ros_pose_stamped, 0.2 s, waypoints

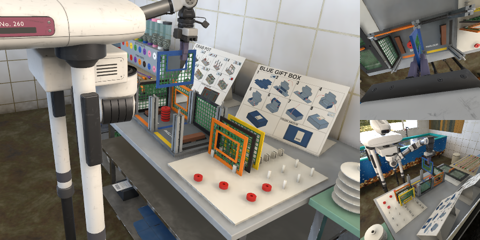R 644 242 1122, -1 0 -100, -4 -100 0, 5. Base. Camera -85 -803 1405, 53 75 -41, 83 -55 6
pose: {position: {x: 0.6441, y: 0.2418, z: 1.1216}, orientation: {x: 1.000, y: -0.019, z: -0.003, w: 0.000}}
gripper: {position: 0.0045}
base: {forward: 0.0000, left: 0.0000, turn_left: 0.000}

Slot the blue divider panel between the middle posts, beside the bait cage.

pose: {position: {x: 0.6439, y: 0.2416, z: 1.1209}, orientation: {x: 1.000, y: -0.020, z: -0.003, w: 0.000}}
gripper: {position: 0.0000}
